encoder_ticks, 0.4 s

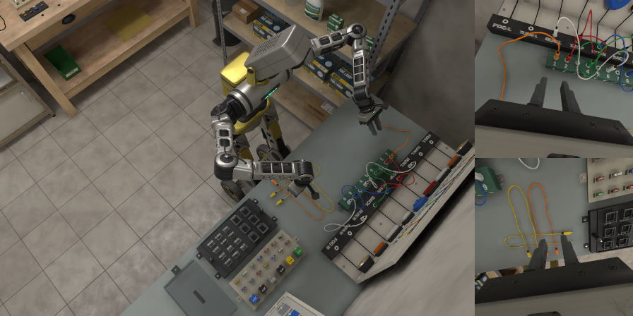R joints 118 42 -116 95 -70 82 47, 470 -210 1028, 0 0 -100, 0 -100 0, 28. L joints 107 65 -116 115 -124 54 64, 525 283 986, 65 -1 -76, -1 -100 0, 28. Torso joints 418. Base. Camera 726 -736 2469, -34 29 -89, 71 70 -5
3385,2523,726,3128,1248,2976,2584,28,3267,2782,731,3361,633,2668,2781,28,418,0,0,2048

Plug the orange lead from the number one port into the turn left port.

3386,2522,726,3129,1248,2977,2585,28,3354,2726,731,3208,1081,2901,2481,28,417,0,0,2048
